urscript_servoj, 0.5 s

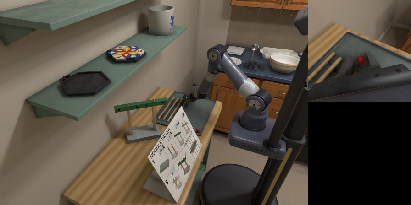R joints 17 61 101 -148 38 -12, 562 -233 883, 62 -53 -58, -66 -76 0, 42. Torso joints 582. Base. Camera 142 1182 1865, 37 -73 -58, -90 -44 -2
servoj([0.3038, 1.0596, 1.7584, -2.5878, 0.6649, -0.2044])
rq_move(158)
set_torso([0.582])
set_base([0.000, 0.000, 0.0000])

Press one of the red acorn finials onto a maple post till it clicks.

servoj([0.3039, 1.0831, 1.7492, -2.5979, 0.6766, -0.1923])
set_base([0.000, 0.000, 0.0001])
